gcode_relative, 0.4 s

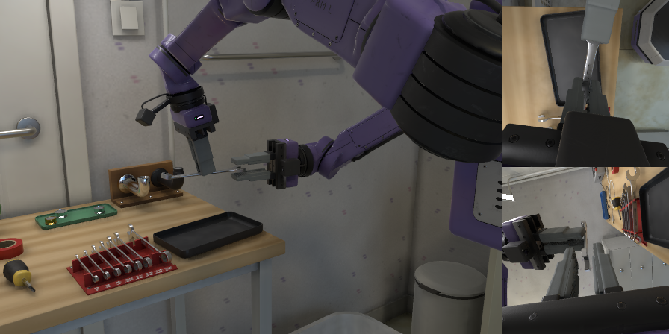R 638 91 145, 18 98 0, 0 0 -100, 22. L 650 162 157, -4 -24 -97, -99 17 0, 10. Camera -160 621 391, 79 -56 -25, -57 -82 -1

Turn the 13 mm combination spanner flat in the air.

T1 G91 G1 X0.0 Y0.1 Z0.0 A0.2 B-0.2 C0.0 S0.0
T2 G91 G1 X0.0 Y0.1 Z0.0 A0.0 B0.0 C0.0 S0.0
